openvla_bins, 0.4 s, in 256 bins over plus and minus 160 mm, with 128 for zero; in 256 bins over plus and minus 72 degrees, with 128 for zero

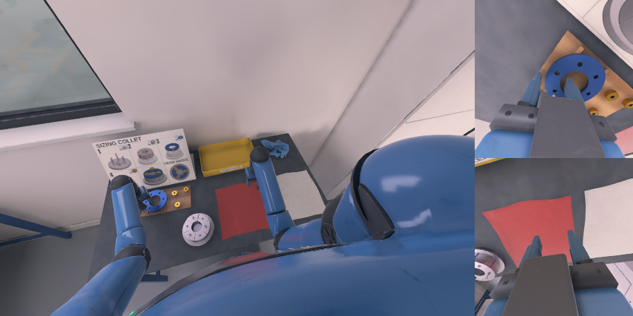R 86 121 847, -1 58 81, 97 -19 14, 54. L -462 235 865, 0 59 81, 80 -48 35, 48. Base. Camera 876, 0 -58 -81

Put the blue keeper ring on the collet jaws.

128 128 128 128 128 128 146 128 132 134 129 127 127 130 128 128 128
